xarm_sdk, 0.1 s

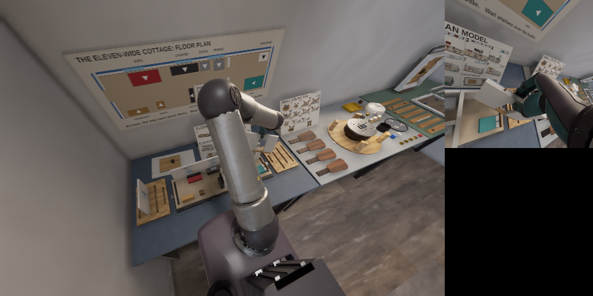R 476 -294 329, -1 -1 -100, 83 -55 -1, 6, tips 13 35 125, 22 56 125, 5 56 126, -10 40 66, -21 39 60. Base. Camera 13 126 944, 58 -22 -78, -36 -93 0
arm.set_servo_cartesian([476.0, -293.6, 328.9, -179.6, 0.7, 56.6])
arm.set_gripper_position(53)
arm.move_thumb(13.4, 35.0, 125.1)
arm.move_index(21.6, 55.7, 125.5)
arm.move_middle(4.8, 56.2, 126.0)
arm.move_ring(-9.9, 40.2, 66.3)
arm.move_little(-21.1, 39.1, 59.7)
base.move(0.0, 0.0, 0.0)

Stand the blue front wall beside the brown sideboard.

arm.set_servo_cartesian([474.1, -208.1, 331.4, -179.3, 0.8, 77.6])
arm.set_gripper_position(0)
arm.move_thumb(16.2, 65.8, 111.4)
arm.move_index(20.2, 41.5, 119.3)
arm.move_middle(4.9, 42.8, 118.9)
arm.move_little(-20.9, 39.2, 59.7)
base.move(-0.1, 0.0, 0.0)
